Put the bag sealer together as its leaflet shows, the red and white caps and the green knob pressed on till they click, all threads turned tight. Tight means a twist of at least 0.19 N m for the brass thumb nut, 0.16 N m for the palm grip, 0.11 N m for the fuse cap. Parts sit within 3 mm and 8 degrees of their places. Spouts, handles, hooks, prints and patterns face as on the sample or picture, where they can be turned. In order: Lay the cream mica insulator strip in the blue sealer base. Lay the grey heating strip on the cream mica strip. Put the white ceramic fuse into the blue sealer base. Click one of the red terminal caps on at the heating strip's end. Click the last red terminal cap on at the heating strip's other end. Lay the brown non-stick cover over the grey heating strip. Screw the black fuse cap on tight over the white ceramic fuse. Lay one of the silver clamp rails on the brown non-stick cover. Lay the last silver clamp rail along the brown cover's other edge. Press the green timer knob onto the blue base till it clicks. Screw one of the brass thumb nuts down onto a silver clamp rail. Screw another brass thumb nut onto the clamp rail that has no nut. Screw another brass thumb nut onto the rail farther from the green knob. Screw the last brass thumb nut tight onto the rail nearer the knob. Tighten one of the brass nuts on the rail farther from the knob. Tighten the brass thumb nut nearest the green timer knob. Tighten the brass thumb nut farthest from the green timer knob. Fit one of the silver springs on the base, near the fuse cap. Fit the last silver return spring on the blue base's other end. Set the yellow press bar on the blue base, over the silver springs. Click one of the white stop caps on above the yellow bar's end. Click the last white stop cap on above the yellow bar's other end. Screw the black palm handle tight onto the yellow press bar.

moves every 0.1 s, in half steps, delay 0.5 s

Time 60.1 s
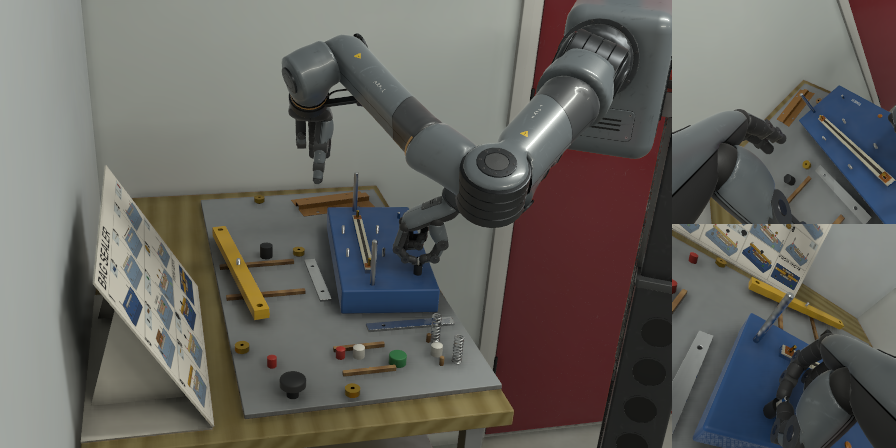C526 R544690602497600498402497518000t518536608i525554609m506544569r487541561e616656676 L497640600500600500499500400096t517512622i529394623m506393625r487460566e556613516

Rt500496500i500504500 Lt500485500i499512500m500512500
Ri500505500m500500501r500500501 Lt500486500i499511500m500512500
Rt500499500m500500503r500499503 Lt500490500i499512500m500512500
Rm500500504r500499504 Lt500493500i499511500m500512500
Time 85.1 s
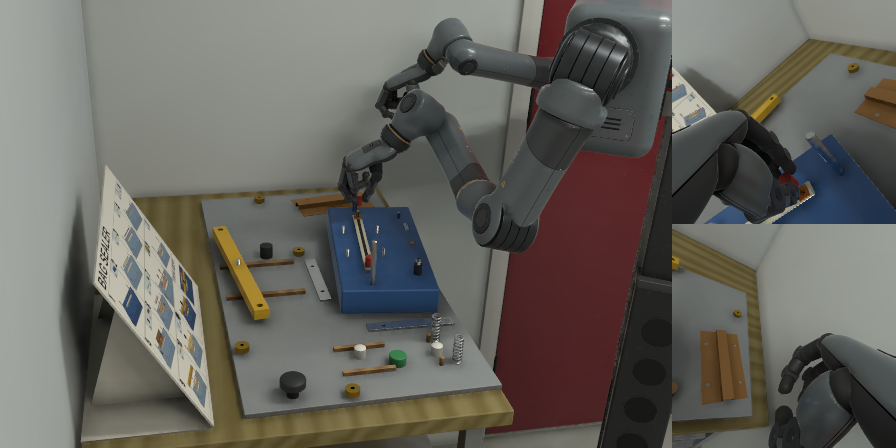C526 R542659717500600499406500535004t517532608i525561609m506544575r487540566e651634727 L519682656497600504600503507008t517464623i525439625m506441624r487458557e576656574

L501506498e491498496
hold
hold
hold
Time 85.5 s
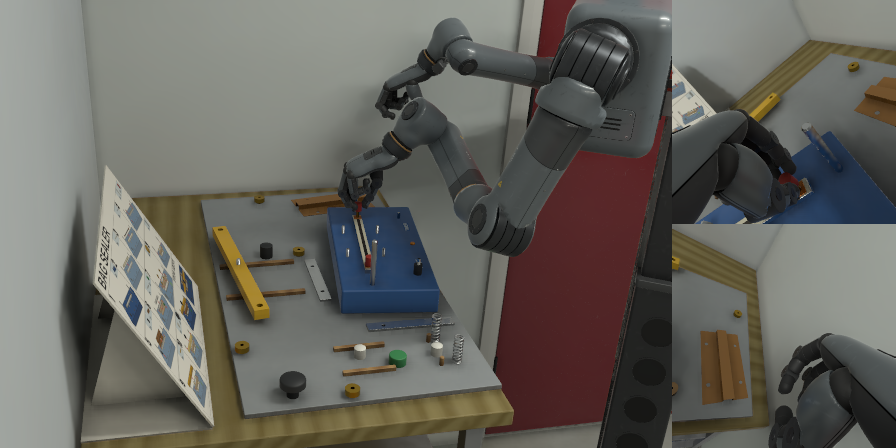C526 R542659717500600499406500535004t517532608i525561609m506544575r487540566e651634727 L519684656496600505600504507008t517465623i525440624m506441624r486457556e573654570

L500504500t500495498i500502499m500502499
L500510500t500501500i500501500m500501500
L500508500i500499500m500499500
Lt500502500i500498500m500498500
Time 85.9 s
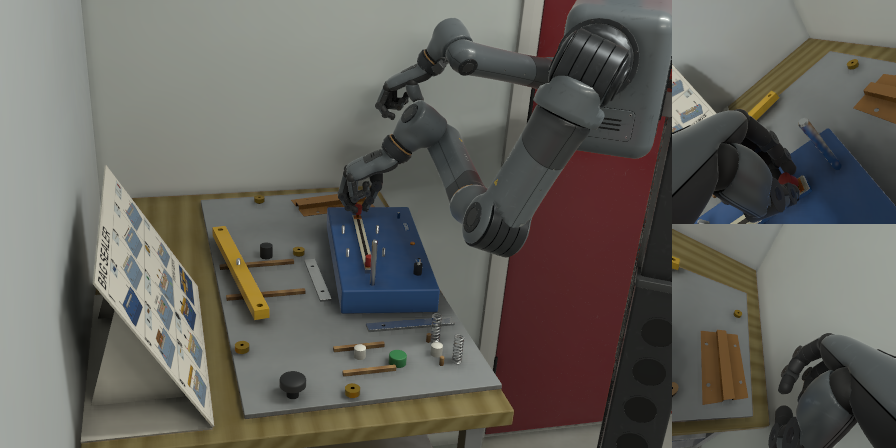C526 R542659717500600499406500535004t517532608i525561609m506544575r487540566e651634727 L519685656496600505600504507008t516465623i525440624m506442624r486457556e572654570

L497494501496500494500t500502500i500498500m500497500e488494508
L496486500492500490500t500503500i500497500m500497500e476490513
L497482501m500497500e475488511
L497482501t500502500m500497500r500502504e481490502
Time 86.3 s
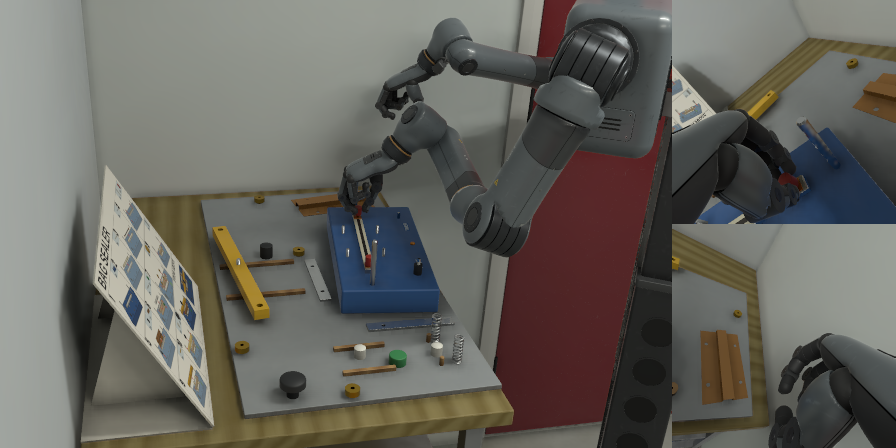C526 R542659717500600499406500535004t517532608i525561609m506544575r487540566e651634727 L519686656496600505600504507009t516466623i525440624m506441625r486457556e572654570

L500488500t500502500r500503506e489494500
L501496498r500502507
Lt501501500r500500506
Lr500500504
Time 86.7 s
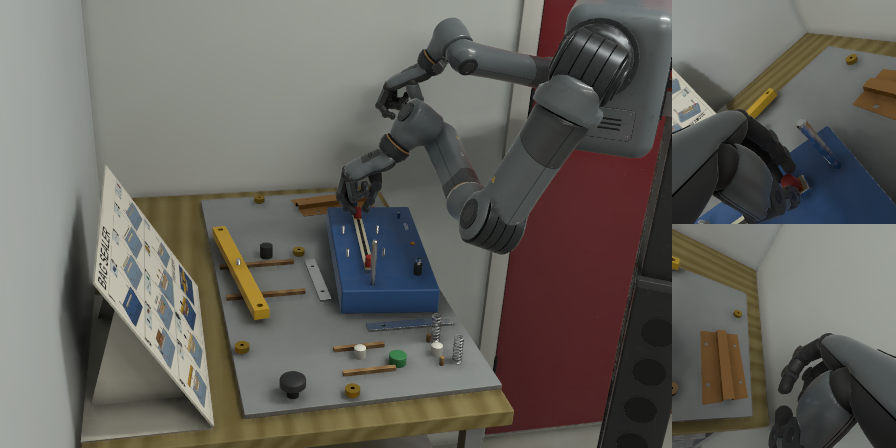C526 R542659717500600499406500535004t517532608i525561609m506544575r487540566e651634727 L518685656500600502600500507014t516468623i525437624m506438625r486457556e569653571

L500500500t501498500i500501501m500503500r500500503
L500500500498500499500t500496500i500503501m500505500
Lt500496500i500504500m500505500
L500500500498498499500t500496500i499506500m500505500
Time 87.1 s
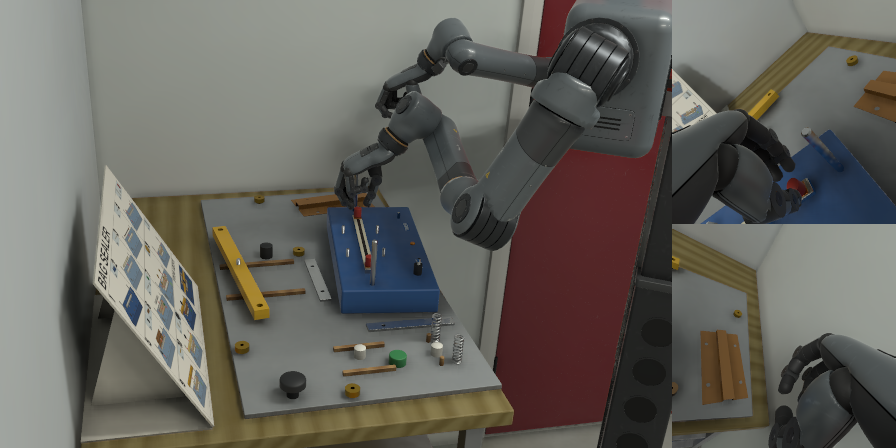C526 R542659717500600499406500535004t517532608i525561609m506544575r487540566e651634727 L518683656500600501600500507018t516471623i525436624m506435625r487460562e567652571

Lt500496500i499506500m500505500
L500502500i500505500m500505500
Lt500496501i499506500m500506500
L500508500t500496501i499505500m500505500
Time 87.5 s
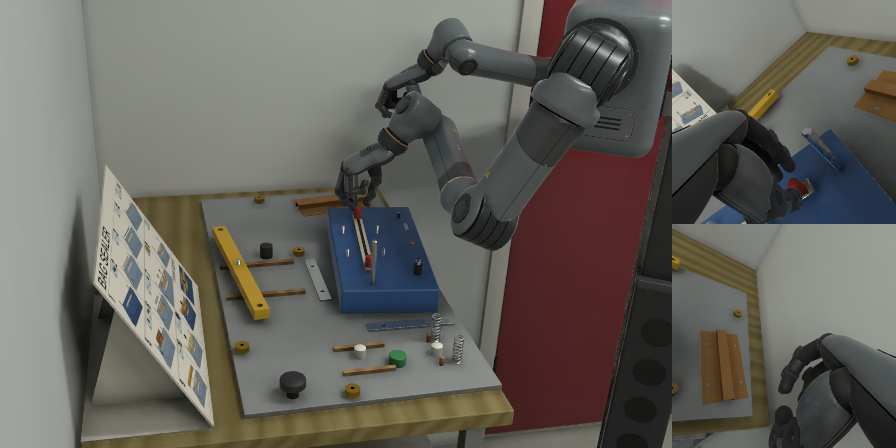C526 R542659717500600499406500535004t517532608i525561609m506544575r487540566e651634727 L518683656501600500600499507014t517469623i525437625m506439625r487460567e567652572

L500518500t500495500
L502528501t500497499i500503499m500501500
L504534502t500492497i500504498m500503499r500500499
L504534502t501488496i500505498m500504499r500500497
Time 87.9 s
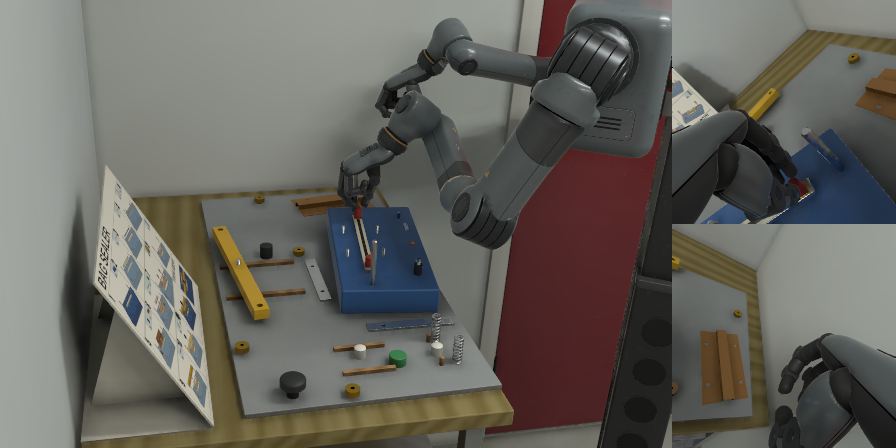C526 R542659717500600499406500535004t517532608i525561609m506544575r487540566e651634727 L518683656501600500600499508005t517465623i524443625m506444625r487460567e567652572

L504534502t501487496i500506498m500505499
Lr500500497
Lr500500497
Lr500500497
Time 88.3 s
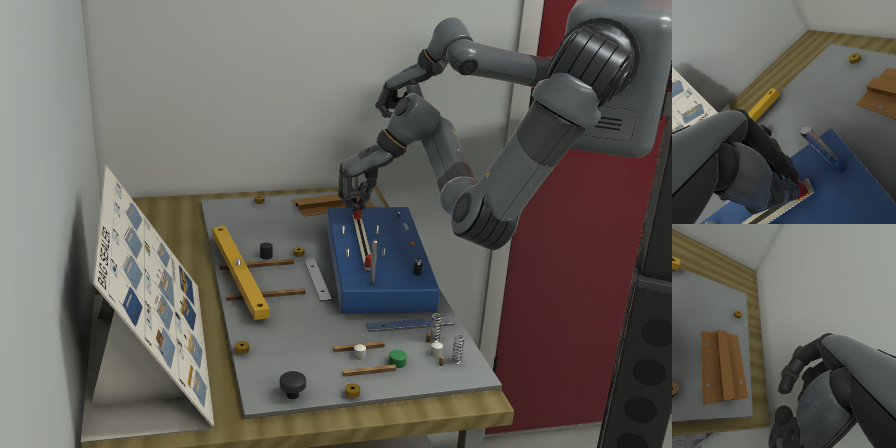C526 R542659716499600499406500535004t517532608i525561609m506544575r487540566e651634727 L518684656500600500600500508000t517462624i524448625m506449623r487460567e567652572

hold
L497502503500500500500r500500498
L499496502499500497500t501492497i500501499m500501500r500499500
L502494501t500502499i501495500m500493501r500500504
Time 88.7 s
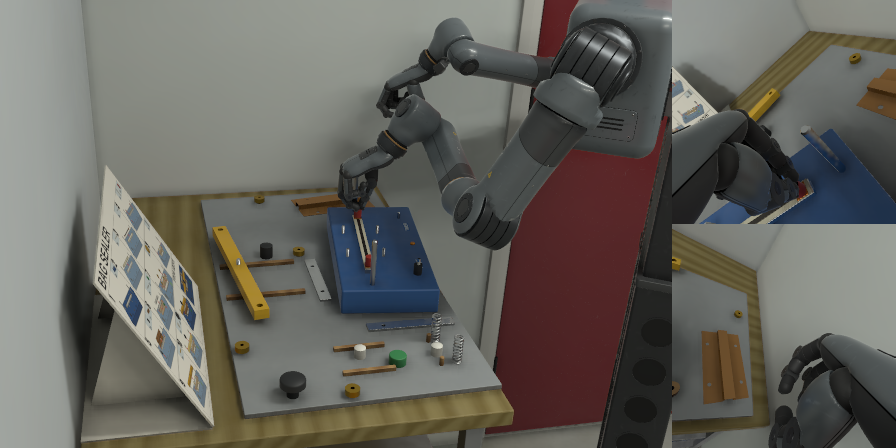C526 R542659716499600500406500535004t517532608i525561609m506544575r487540566e651634727 L517684656499600500600501508000t517462624i524450624m506449623r487459564e567652572

L506494501t500508500i501488501m500488501r500500506
R502498496 L503494497i501490501
Li501494500r500500503
R498500499
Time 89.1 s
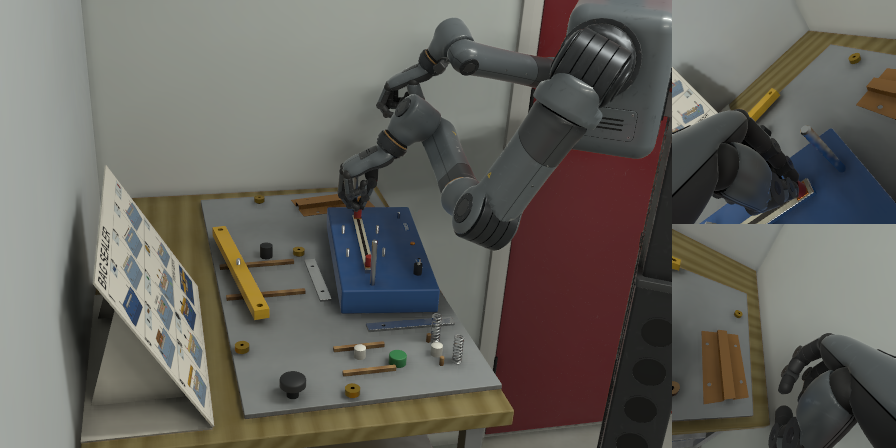C526 R542659716499600499406500535004t517532608i525561609m506544575r487540566e651634727 L518684656500600500600500508000t517460623i524449625m506451623r487459561e567652572

hold
L500490500
L500476500
L502466501
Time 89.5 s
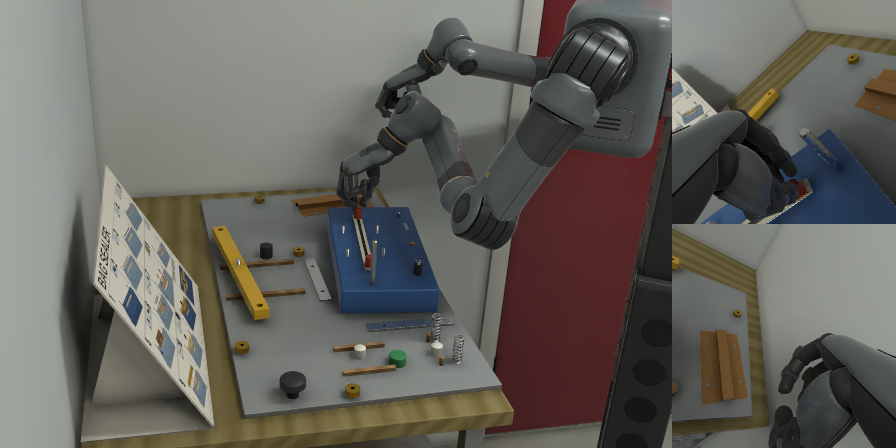C526 R542659717500600499406500535004t517532608i525561609m506544575r487540566e651634727 L518683656500600500600500508010t516466623i525439625m506440624r487459566e567652572

L502464501
L500476500
R501502503
hold
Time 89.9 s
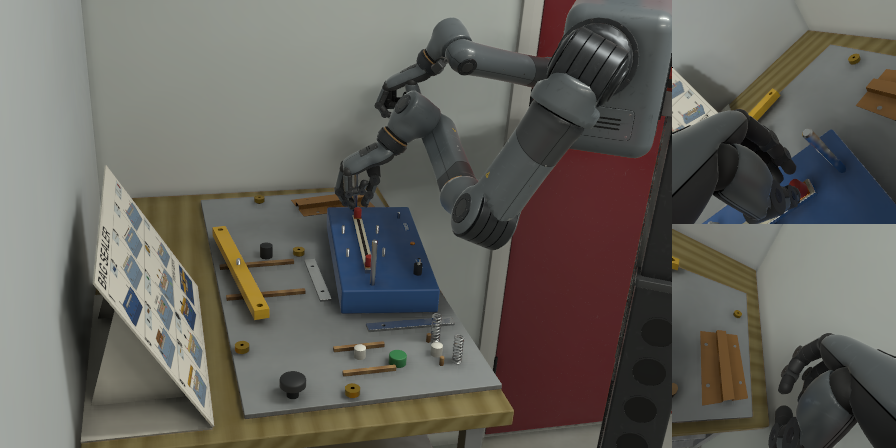C526 R542659717500600499406500535004t517532608i525561609m506544575r487540566e651634727 L518682656500600500600500508012t516467623i525439625m506439624r487459567e567652572

hold
R501496498
hold
hold
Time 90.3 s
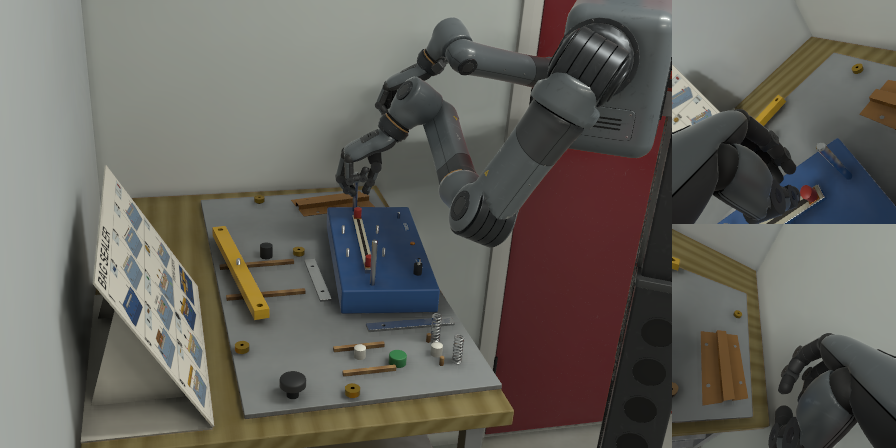C526 R542659717500600499406500535004t517532608i525561609m506544575r487540566e651634727 L518676656500600500600500508012t516467623i525439625m506439624r487459567e566651574

hold
R500504500 L500504500
R500516500e500516500 L500516500e496514498
R500528500e500532500 L500530500e496530500
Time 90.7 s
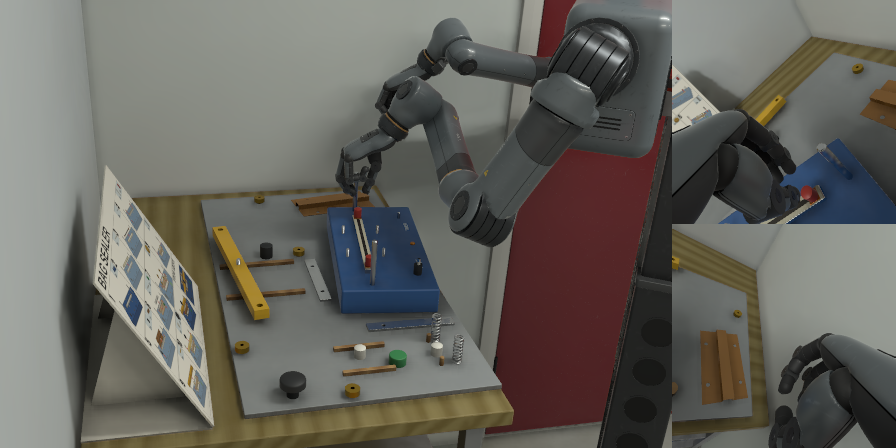C526 R542659717500600499406500535004t517532608i525561609m506544575r487540566e651634727 L518676656500600500600500508012t516467623i525439625m506439624r487459567e566651574

R500530500e500534500 L500532500e497534501
R500520500e500522500 L499520502e499522502
hold
hold
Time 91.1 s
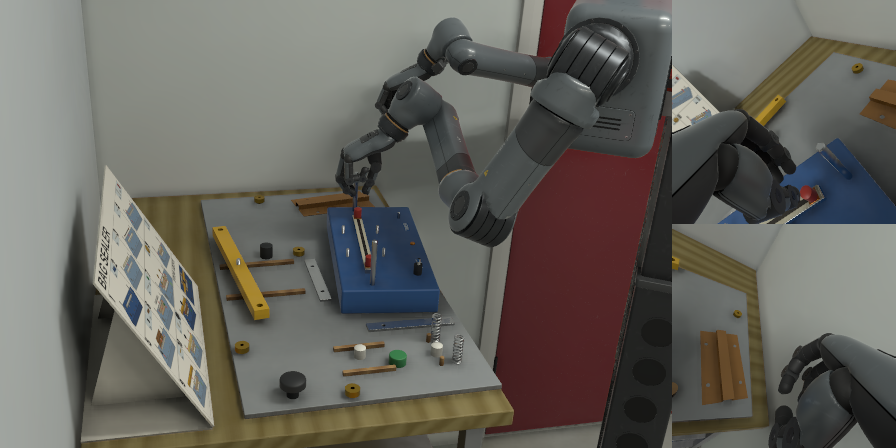C526 R542659717500600499406500535004t517532608i525561609m506544575r487540566e651634727 L518676656500600500600500508012t516467623i525439625m506439624r487459567e566651574

hold
hold
hold
Lt500502501i500498501
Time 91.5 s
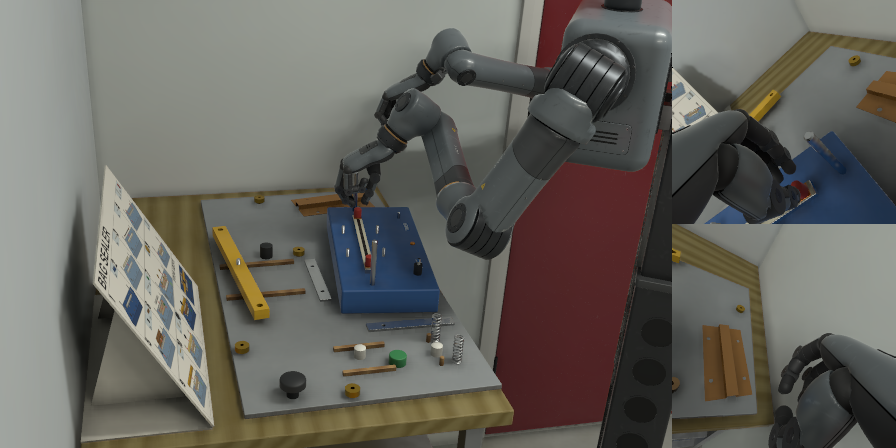C526 R542665717500600499406500535004t517532608i525561609m506544575r487540566e651640727 L518682656500600500600500508012t516467623i525439625m506439624r487459567e566657574

Lt500510502i501489503m500506495
Lt500525503i502473503m500517479
Lt500537499i503463499m500516464
Lt501536496i503468496m500510459
Lm500502475
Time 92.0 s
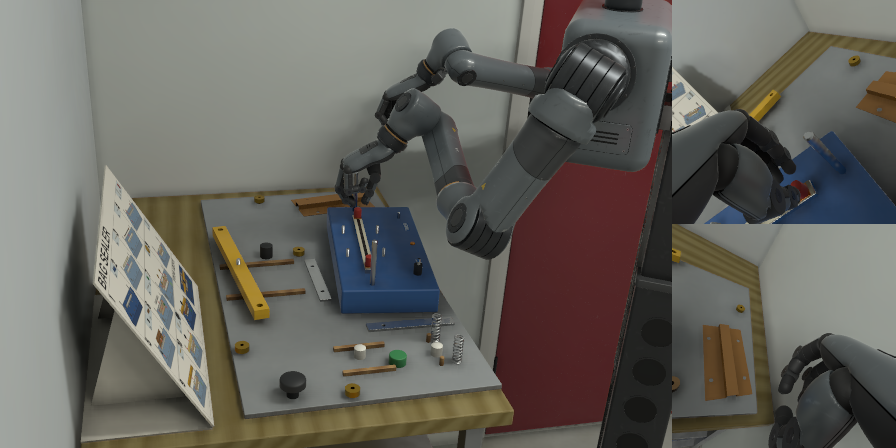C526 R542665717500600499406500535004t517532608i525561609m506544575r487540566e651640727 L518682656500600500600500508012t516467623i525439625m506439624r487459567e566657574

Lm500501489
Lm500500495
Lm500499496
hold
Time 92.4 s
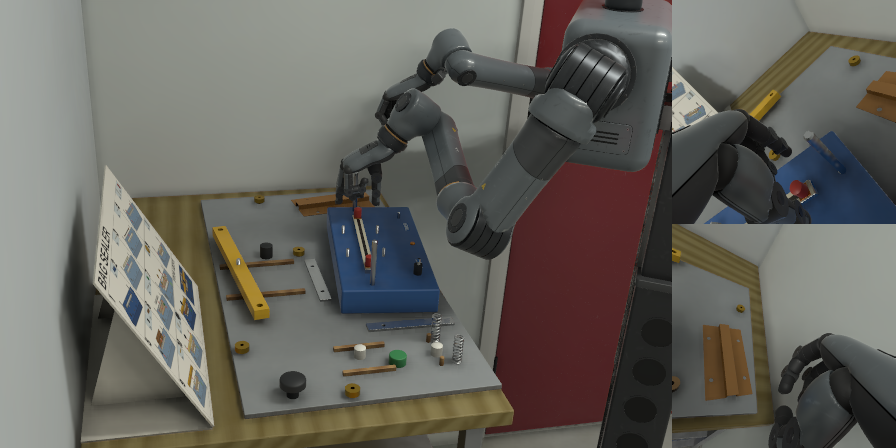C526 R542665717500600499406500535004t517532608i525561609m506544575r487540566e651640727 L518682656500600500600500508047t516496626i528407627m506456596r487459567e566657574

hold
hold
L501484498t500495501i500501500
L500466500500502500500t500486502i500506501
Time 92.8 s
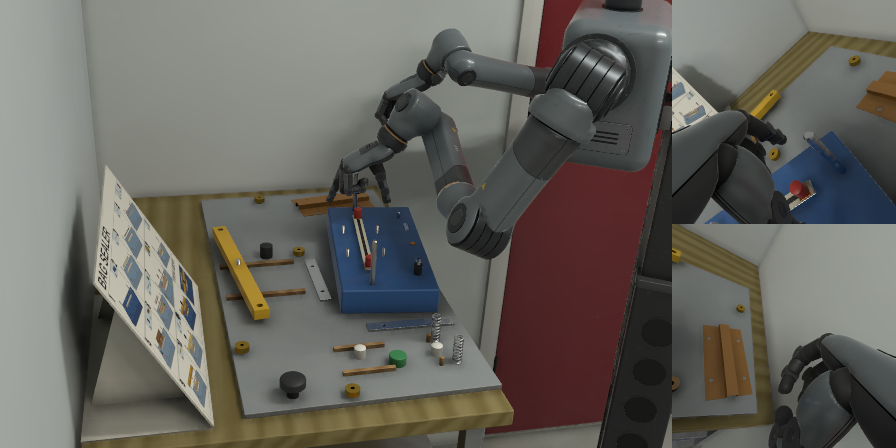C526 R542665717500600499406500535004t517532608i525561609m506544575r487540566e651640727 L518682656500600500600500508070t517512622i529395624m506457576r487459567e566657574

L498444514500510500500t500483499i499511501
L493434530500520500500t500485494i499514499e466480522
L485456557500536500500t500487487i499512495e443462518
L476492581498548499500t500488486i499512489e442458522
L472518591500552500500t500489490i499512485e459466527
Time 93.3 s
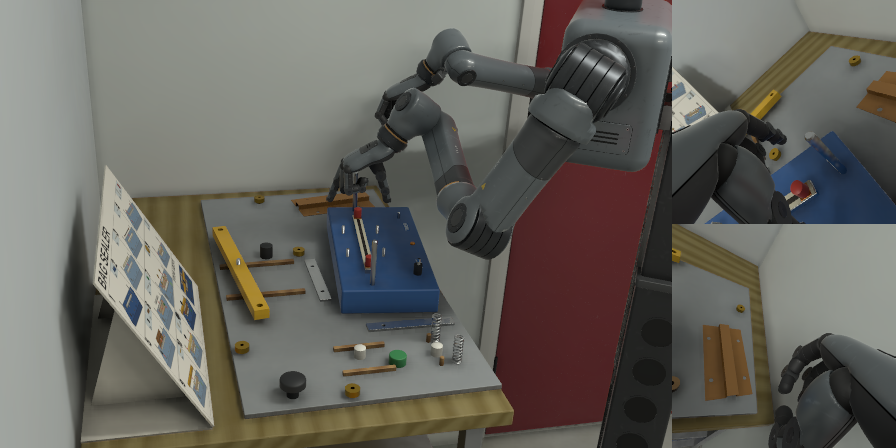C526 R542665717500600499406500535004t517532608i525561609m506544575r487540566e651640727 L518679656500600500600500508068t517510622i529396624m506456575r487459567e565657574

L476536592503552499500t500489495i499511489e473474530
L479546589503552499500t500497499i499510495e467466525
L480552583502552501500t500496500i500503499e464458526
L476560577502550501500i500505500e476464533
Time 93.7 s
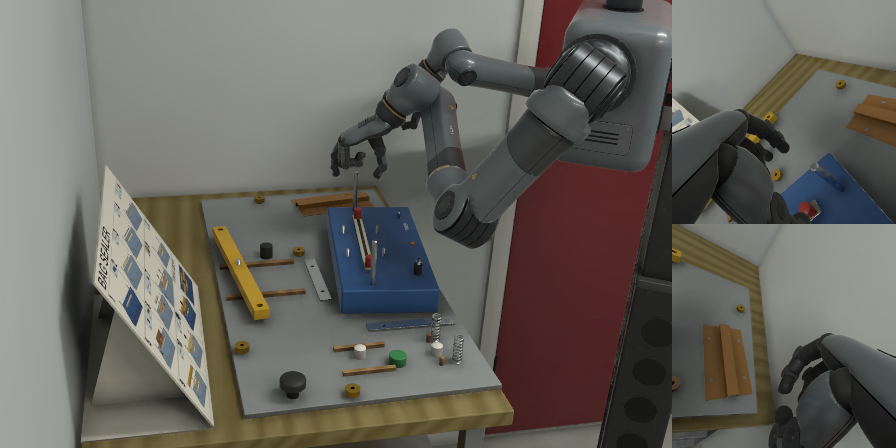C526 R542665717500600499406500535004t517532608i525561609m506544575r487540566e651640727 L517669663500600500600500492042t517492617i527411623m506456575r487459567e558652578

L477566575503548499500t501495499i500505498m500500499r500500499e490472546
L480572572503546499500t500501500i500502500m500500501r500501500
L484572565503542499500t500500499i500503499m500501500
L488564545504532500500t500493498i499509497m500500498r500500498
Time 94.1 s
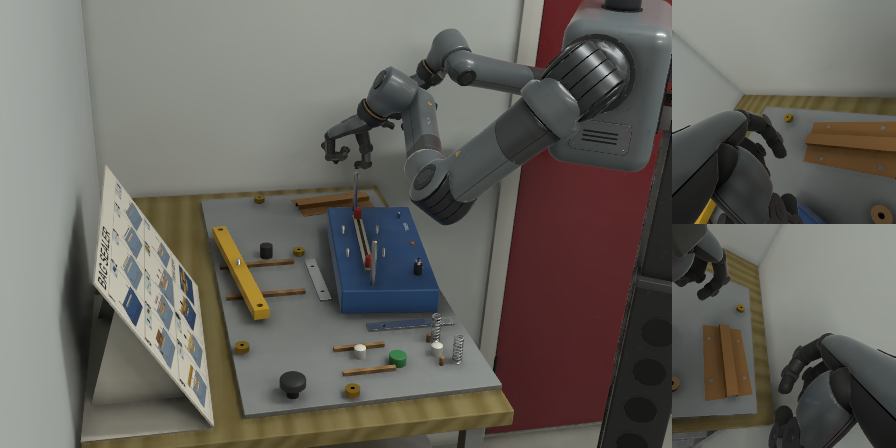C526 R542665717500600499406500535004t517532608i525561609m506544575r487540566e651640727 L511676683501600498589499454022t517479608i526426609m506456575r487459567e550644585

L494550524504520502500t500499500i500501500m500500499r500499500
L499530508502510501500i500497501m500500501
Lr500500501
Lm500500501
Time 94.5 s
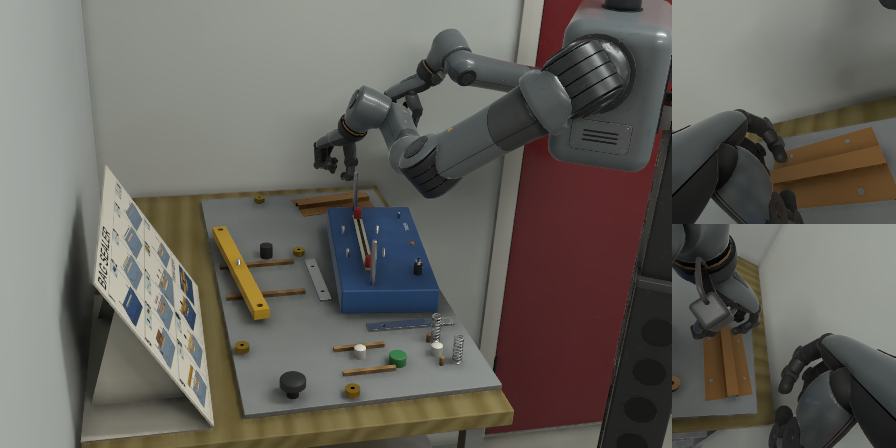C526 R542665717500600499406500535004t517532608i525561609m506544575r487540566e651640727 L507690700501600498566498425016t518476607i526431608m506456574r487460566e547637595

hold
L500502500
L498514499502498501500
L498528499
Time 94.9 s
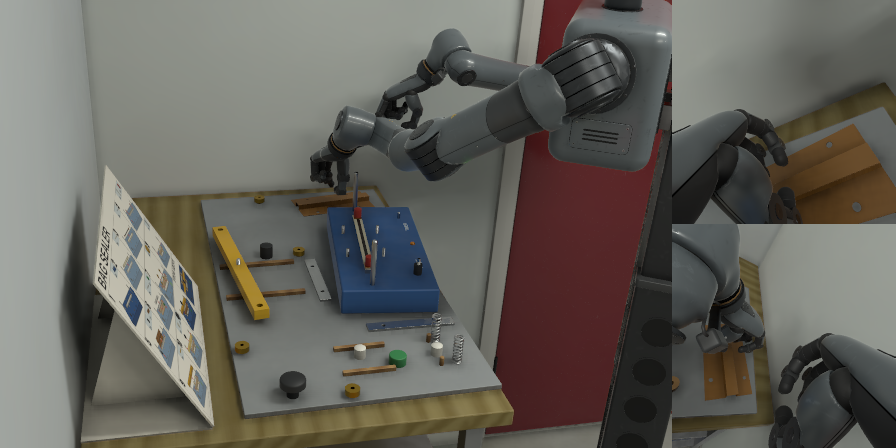C526 R542665717500600499406500535004t517532608i525561609m506544575r487540566e651640727 L505700707500600499553499415015t518476607i526432608m506456574r487459566e549634604

L500532500
L500528500e504496511
L500520500e498492505
L498512499e498494504
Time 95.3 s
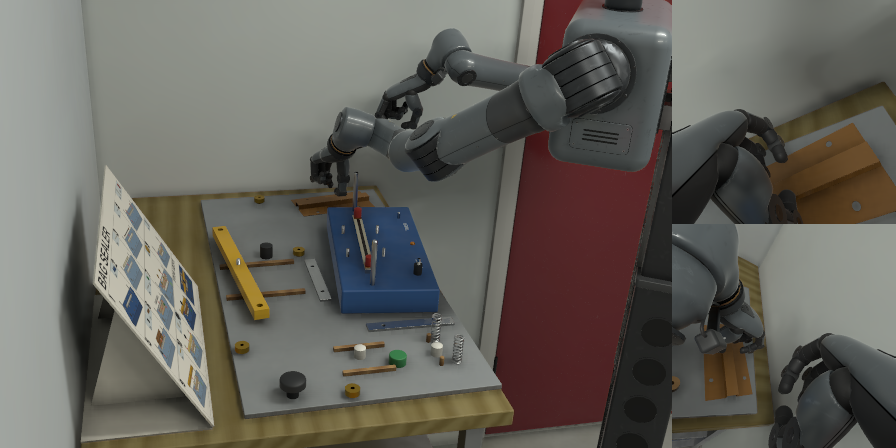C526 R542665717500600499406500535004t517532608i525561609m506544575r487540566e651640727 L505701707500600499553499415017t518477607i526431609m506456575r487460566e549634604

Le499498502
hold
hold
hold
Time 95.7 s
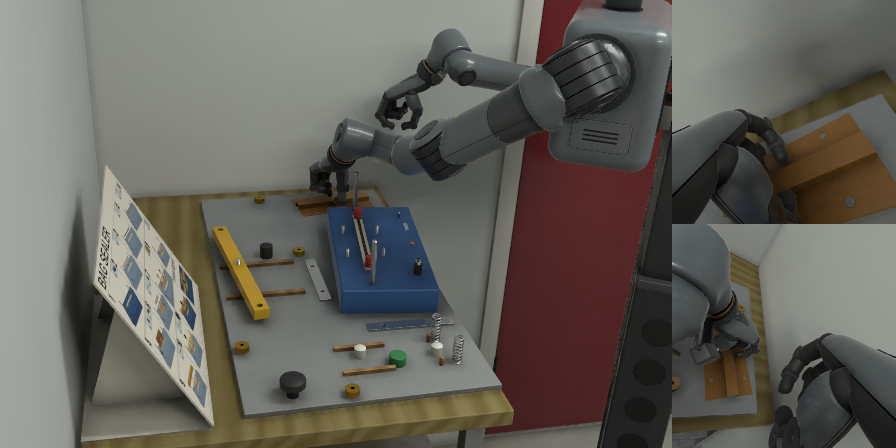C526 R542665717500600499406500535004t517532608i525561609m506544575r487540566e651640727 L505708707500600500553500415017t518477607i526431609m506456575r487460566e551634607

hold
Lt500495500i500504500
hold
L500502500i500504500
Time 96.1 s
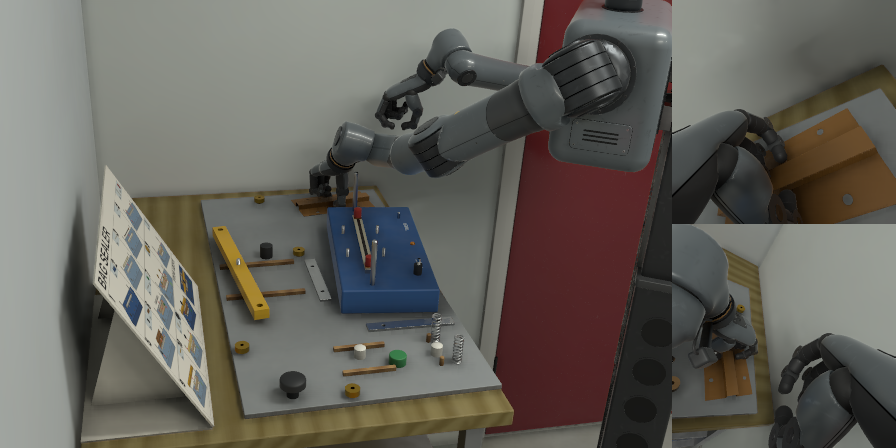C526 R542665717500600499406500535004t517532608i525561609m506544575r487540566e651640727 L505708707500600500553500415017t518477607i526431608m506456575r487460566e551634607

Li500504500
Lt500503501i500504501
Lt500504500i500504500
Lt500501500i500499500
Lt500497499i500501499m500500498r500500499
Lt500495499i500502499m500500497r500500497
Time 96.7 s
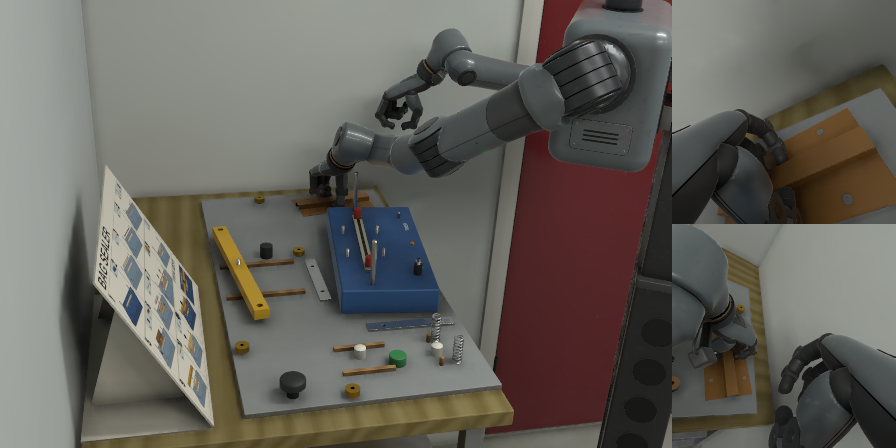C526 R542665717500600499406500535004t517532608i525561609m506544575r487540566e651640727 L505708707500600500553500415011t517473607i526435608m506456575r487460566e551634607

hold
L500502500t501496499i500504499m500500497r500500497
Lm500500497r500500497
Lm500500497
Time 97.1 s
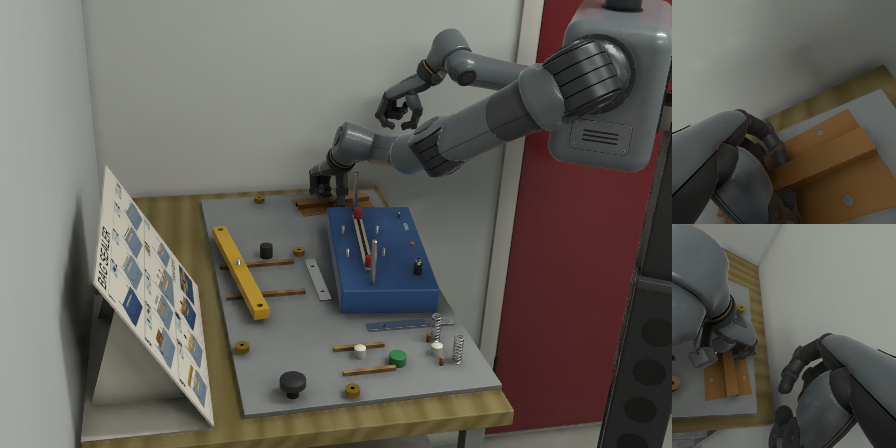C526 R542665717500600499406500535004t517532608i525561609m506544575r487540566e651640727 L505708707500600500553500415012t517475607i525437608m506456575r487460566e551634607

Lt500496499m500500497r500500497
Lm500500497r500500497
hold
Lm500500497r500499498
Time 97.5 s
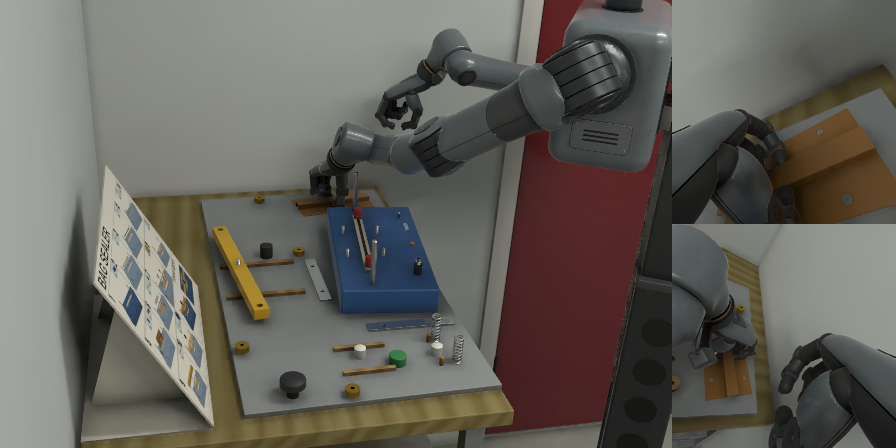C526 R542665717500600499406500535004t517532608i525561609m506544575r487540566e651640727 L505709707500600500553500415009t517472607i525438608m506456571r487460562e551634607

L500492500
L500476500
L501448498500498500500t501497499i500505498m500499498r500499499
L501420494500494500500
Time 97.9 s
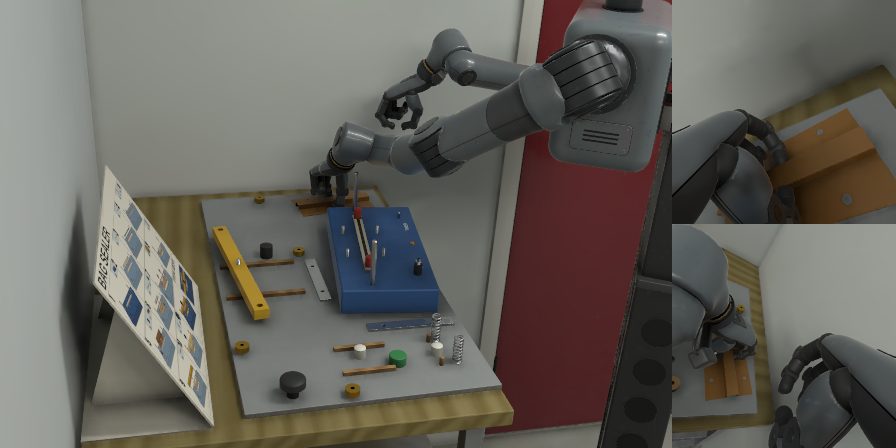C526 R542665717500600499406500535004t517532608i525561609m506544575r487540566e651640727 L505708707500600500553500415008t517472607i525437608m506456567r487459559e551634607

L504406482500486500500
L506402468500478500500
L509408451500472500500e473500444
L514420436498466499500
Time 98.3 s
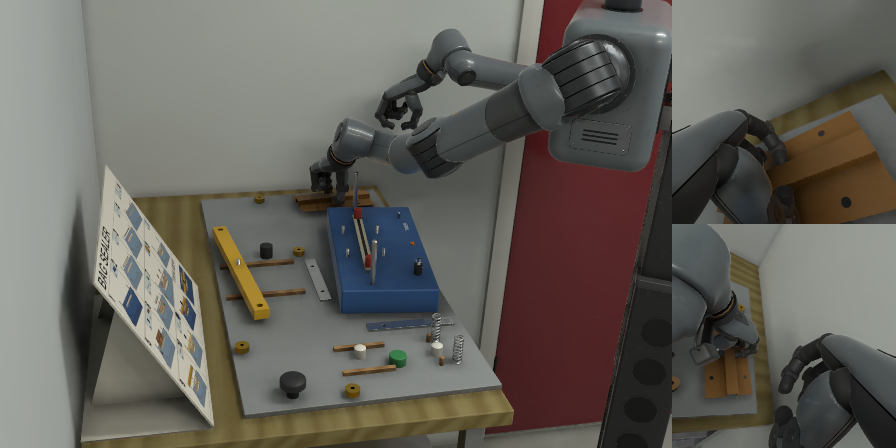C526 R542665717500600499406500535004t517532608i525561609m506544575r487540566e651640727 L505705707500600500554500416008t517471607i525437609m506456565r487459558e550634605

L518432422498462499500
L519444410498458499500
L520458403498458499500
L521468400498456499500
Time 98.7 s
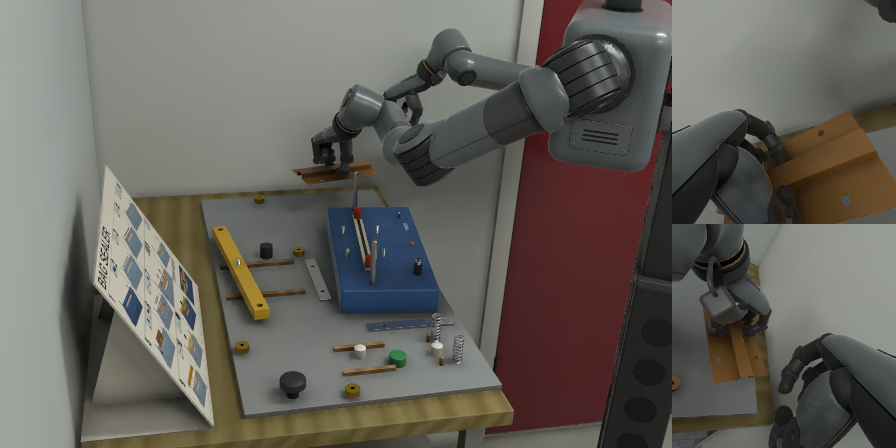C526 R542665717500600499406500535004t517532608i525561609m506544575r487540566e651640727 L506684702500600501564501423009t517472607i525437609m506455564r487458557e544633596

L522480398498456499500e516522441
L521492395498456499500e518522440
L521502395498456499500e526526442
L521512395498456499500e533528442
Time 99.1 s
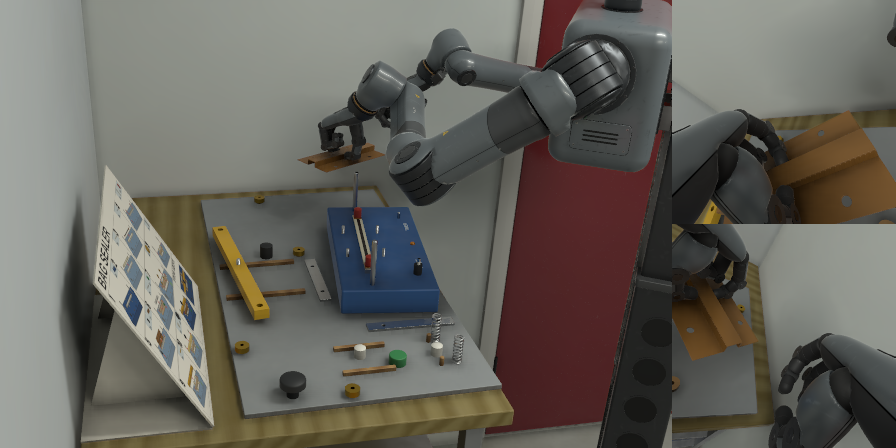C526 R542665717500600499406500535004t517532608i525561609m506544575r487540566e651640727 L509670684499600501584501445009t517472607i525437609m506455563r487458557e541636582

L522524398496456498500e539528443
L520538402496456498500e543526445
L518554412498458499500e546524446
L517574424498462499500e548522452
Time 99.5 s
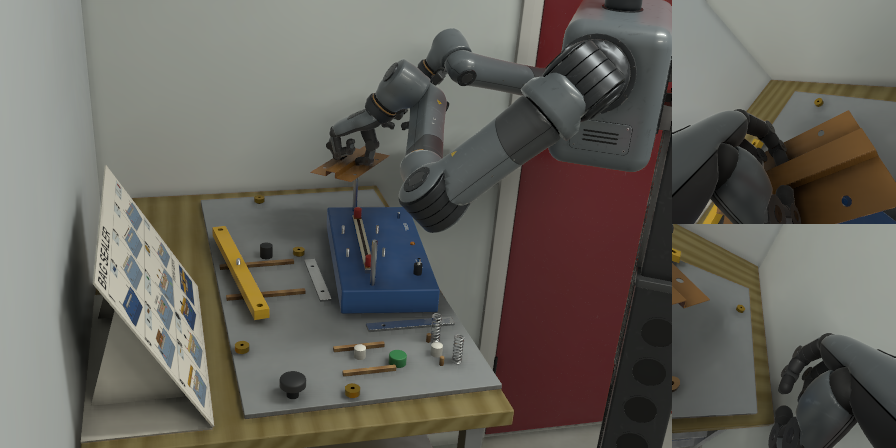C526 R542665717500600499406500535004t517532608i525561609m506544575r487540566e651640727 L514666661499600501597501475009t517472607i525437609m506455563r487458557e545642568

L512578444498470499500
L507570470498482499500
L503548488498490499500
L502522496
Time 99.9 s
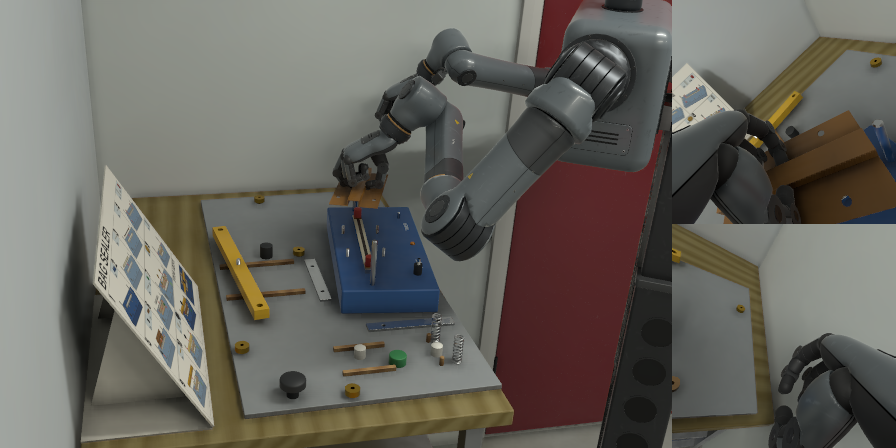C526 R542665717500600499406500535004t517532608i525561609m506544575r487540566e651640727 L518672639499600501600501508009t517472607i525437609m506455563r487458557e553648555

hold
hold
hold
L500504500503500503500
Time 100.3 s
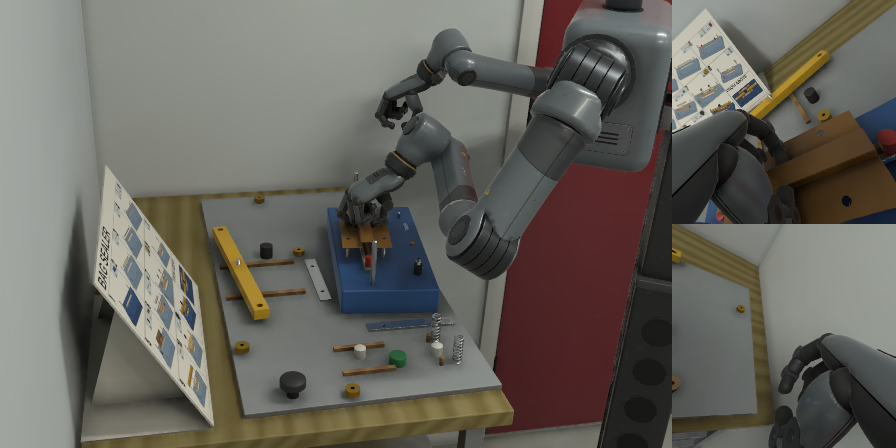C526 R542665717500600499406500535004t517532608i525561609m506544575r487540566e651640727 L520688629500600500596500528009t517472607i525437609m506455563r487458557e563652547

L497508501505498504500
L498510499
L500508500
L500506500
